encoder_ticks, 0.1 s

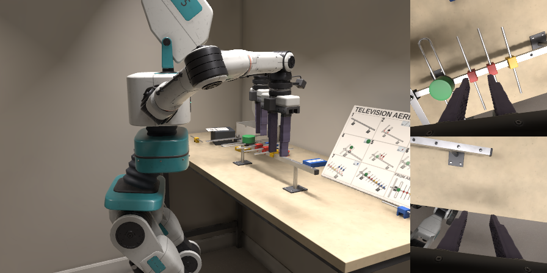R joints 136 60 -123 111 -66 90 25, 400 -300 179, 0 0 -100, 35 -94 -1, 46. L joints 106 21 -88 97 105 -95 87, 422 43 168, 1 -1 -100, 16 -99 1, 38. Torso joints 309. Base. Camera 122 -1351 452, 6 98 -21, 100 -6 -1
3601,2726,644,3315,1292,3071,2327,46,3251,2284,1043,3155,3243,971,3036,38,309,0,0,2048

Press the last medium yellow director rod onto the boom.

3602,2725,645,3315,1292,3072,2328,46,3251,2405,1055,3270,3256,956,2942,38,309,0,0,2048
